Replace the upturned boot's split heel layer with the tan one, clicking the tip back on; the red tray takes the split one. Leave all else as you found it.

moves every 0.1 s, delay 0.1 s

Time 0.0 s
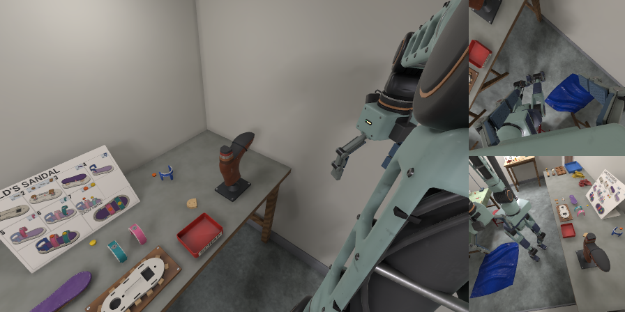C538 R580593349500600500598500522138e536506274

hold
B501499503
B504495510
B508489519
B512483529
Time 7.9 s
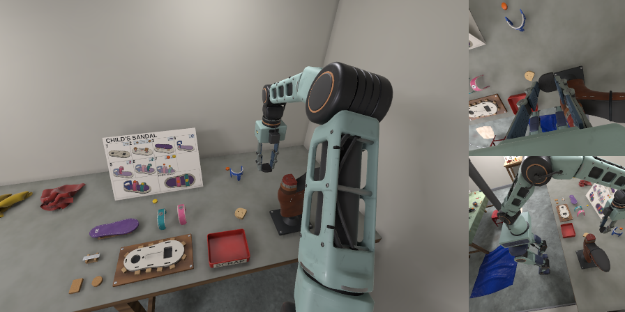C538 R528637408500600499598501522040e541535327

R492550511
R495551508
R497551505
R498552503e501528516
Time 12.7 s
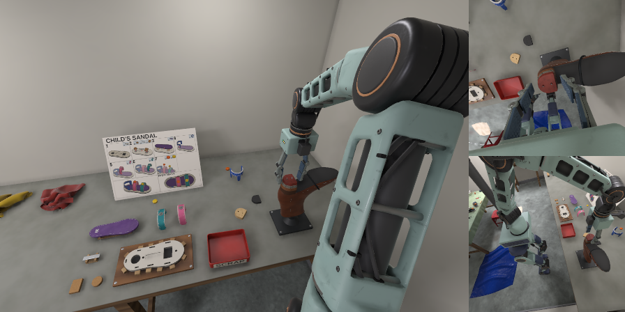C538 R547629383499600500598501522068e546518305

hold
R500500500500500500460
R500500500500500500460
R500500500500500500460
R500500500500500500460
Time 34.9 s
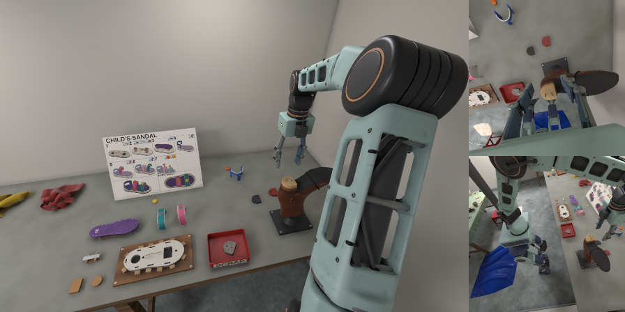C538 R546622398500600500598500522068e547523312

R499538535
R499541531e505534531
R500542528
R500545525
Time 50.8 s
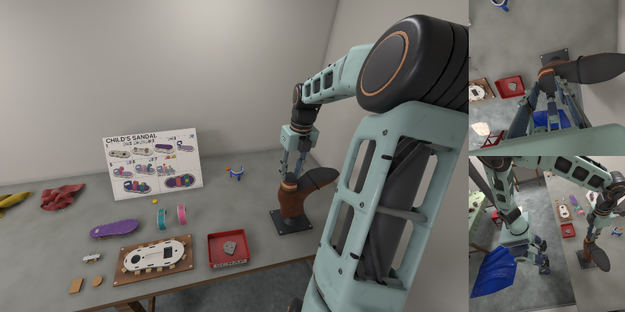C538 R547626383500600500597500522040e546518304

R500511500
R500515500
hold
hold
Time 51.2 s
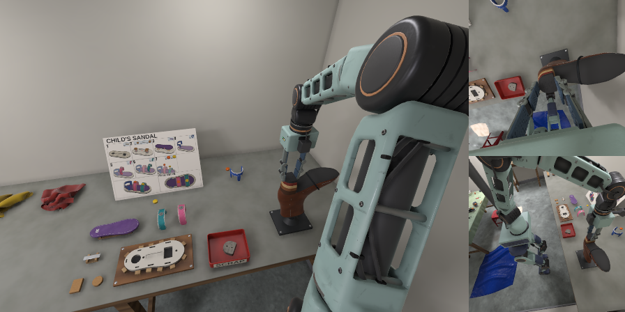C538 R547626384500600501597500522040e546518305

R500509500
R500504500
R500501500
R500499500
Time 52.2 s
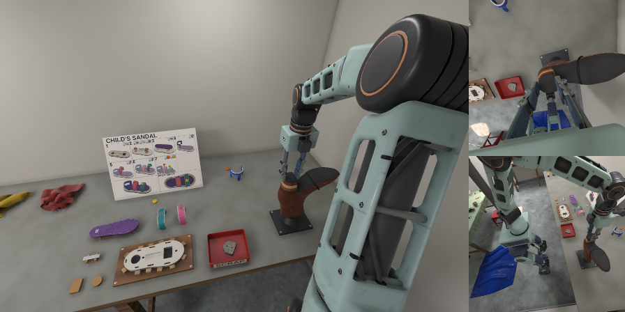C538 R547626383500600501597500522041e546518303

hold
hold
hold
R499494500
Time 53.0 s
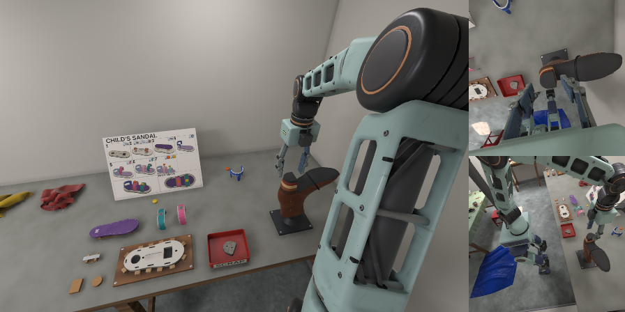C538 R546619383500600501597500522068e544516301

R462483495e489495493
R458492494
R457494494
R461495495
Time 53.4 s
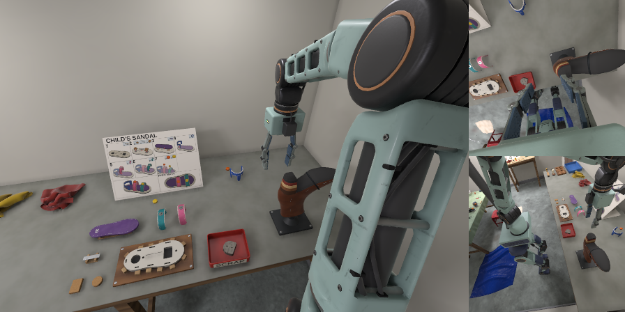C538 R531610381500600501597500522068e539513297

R470497496
R482498497
R492499499
hold
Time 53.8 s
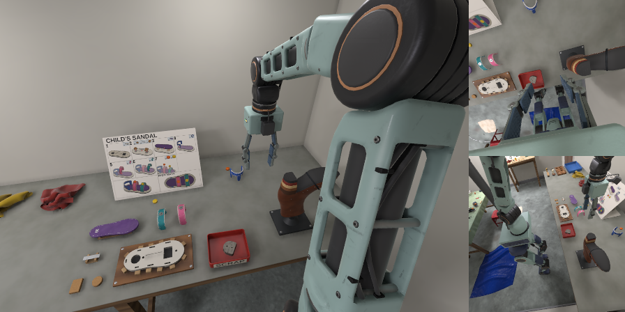C538 R517608379501600501597499522068e535512296

hold
hold
hold
hold
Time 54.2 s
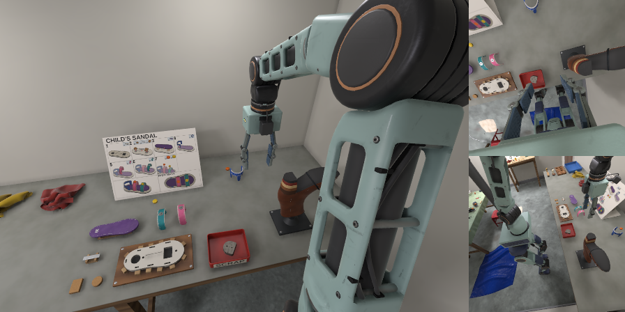C538 R517608379500600500597500522068e534512296

hold
hold
hold
hold
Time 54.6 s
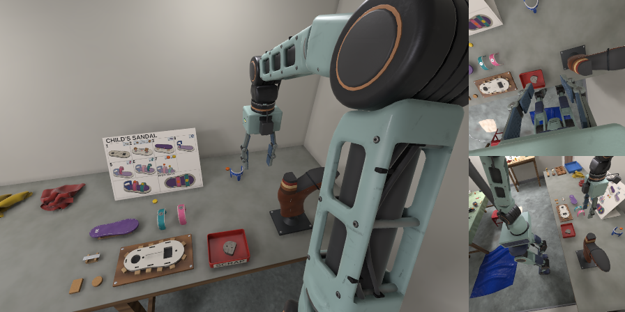C538 R517608379500600500597500522068e535512297

hold
hold
hold
hold
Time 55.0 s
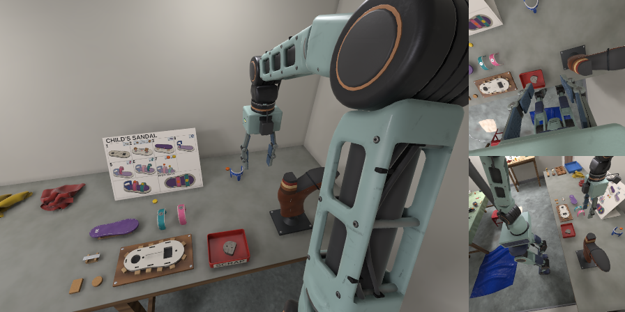C538 R517608379500600500597500522068e535512297

done
